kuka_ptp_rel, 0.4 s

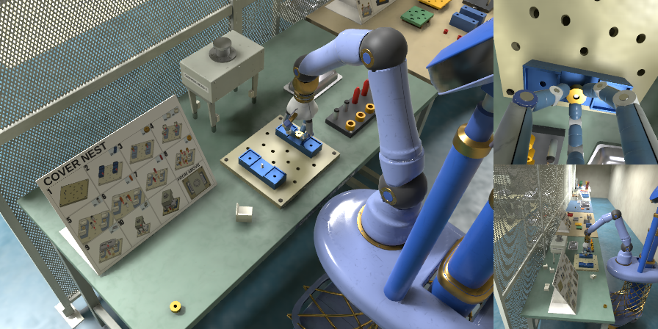R joints 8 21 -6 117 3 43 2, 443 -95 59, -1 0 -100, 95 -31 -1, 19, tips 0 -18 146, 16 9 146, -15 8 146. Torso joints 523. Base. Camera -164 778 1146, 45 -47 -76, -72 -69 0

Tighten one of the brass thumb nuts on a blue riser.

PTP_REL {A1 -8.06, A2 0.77, A3 -9.79, A4 -0.12, A5 5.75, A6 0.56, A7 42.39}
GRIP(4.6)
